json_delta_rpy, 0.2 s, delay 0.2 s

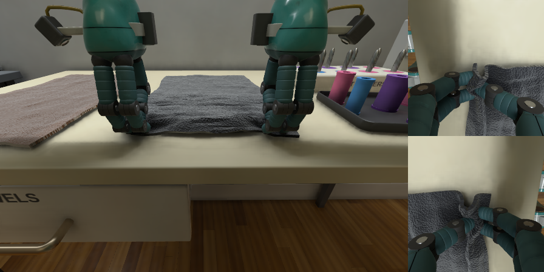R 420 -103 817, 0 -1 -100, -100 -1 0, 1, tips 0 -9 143, 12 9 145, -12 10 145. L 416 96 817, -1 -1 -100, 100 0 -1, 0, tips 0 6 140, 12 -8 143, -12 -7 143. Base. Head 0 30. Camera 185 0 928, 87 0 -50, 0 -100 0

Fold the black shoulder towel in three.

{"right": {"grip": 0.00, "thumb": {"thumb_x": 0.0, "thumb_y": -0.8, "thumb_z": 0.7}, "index": {"index_x": 0.0, "index_y": -0.5, "index_z": 0.8}, "middle": {"middle_x": 0.0, "middle_y": 0.4, "middle_z": 0.7}}, "left": {"position": {"x": -0.6, "y": -0.2, "z": -2.3}}}
